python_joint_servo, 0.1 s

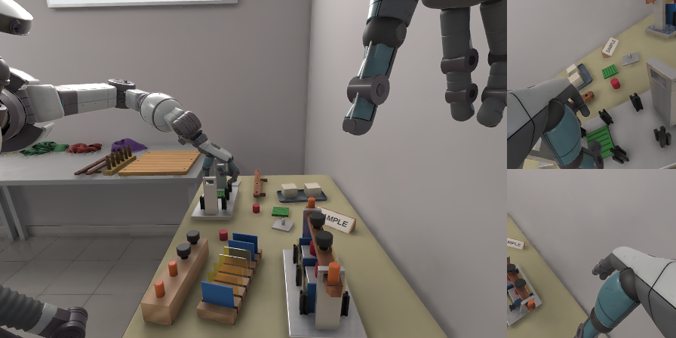R joints 23 110 19 91 105 -64 8, 679 -611 431, 0 0 -100, 100 0 0, 119, tips 21 -14 152, 30 130 154, 6 130 155. L joints 124 58 -108 121 54 -51 58, 683 164 75, 0 -3 -100, -94 35 -1, 33, tips 23 -21 140, 23 -94 141, 9 -54 93. Torso joints 407. Base. Camera 446 -784 461, 35 88 -32, 93 -37 -2
right.servo_j([0.397, 1.917, 0.337, 1.593, 1.835, -1.123, 0.148])
right.gripper.move(0.119)
right.move_thumb(0.021, -0.014, 0.152)
right.move_index(0.030, 0.130, 0.154)
right.move_middle(0.006, 0.130, 0.155)
left.servo_j([2.164, 1.011, -1.881, 2.118, 0.941, -0.895, 1.008])
left.gripper.move(0.033)
left.move_thumb(0.023, -0.021, 0.140)
left.move_index(0.023, -0.094, 0.141)
left.move_middle(0.009, -0.054, 0.093)
torso.move(0.407)
base.move(0.000, 0.000, 0.000)

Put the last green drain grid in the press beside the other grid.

right.servo_j([0.393, 1.918, 0.337, 1.591, 1.836, -1.121, 0.147])
left.servo_j([2.177, 0.922, -1.850, 2.096, 0.907, -1.043, 1.214])
left.gripper.move(0.031)
left.move_thumb(0.023, -0.024, 0.139)
left.move_index(0.023, -0.093, 0.141)
left.move_middle(0.009, -0.054, 0.092)
